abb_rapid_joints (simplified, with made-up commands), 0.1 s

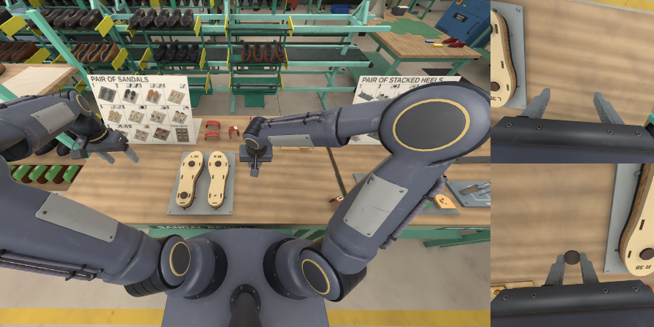R joints -24 28 12 112 -39 50 61, 406 -35 82, 19 -1 -98, 0 100 0, 26. L joints 10 9 -18 94 -16 68 -21, 382 439 147, 0 0 -100, -5 100 0, 76. Torso joints 505. Base. Head 0 56. Camera 43 1 627, 56 0 -83, 0 -100 0
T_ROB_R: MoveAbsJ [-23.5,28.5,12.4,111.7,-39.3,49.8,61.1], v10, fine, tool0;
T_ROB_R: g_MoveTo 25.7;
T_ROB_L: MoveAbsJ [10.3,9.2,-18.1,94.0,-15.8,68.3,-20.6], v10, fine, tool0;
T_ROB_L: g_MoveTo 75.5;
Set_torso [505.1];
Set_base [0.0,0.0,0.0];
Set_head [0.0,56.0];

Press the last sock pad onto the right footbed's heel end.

T_ROB_R: MoveAbsJ [-30.7,30.5,13.5,112.5,-39.0,50.6,69.5], v400, fine, tool0;
T_ROB_R: g_MoveTo 0.0;
T_ROB_L: MoveAbsJ [10.3,9.2,-18.1,94.0,-15.7,68.3,-20.7], v10, fine, tool0;
Set_base [0.2,-0.3,0.0];
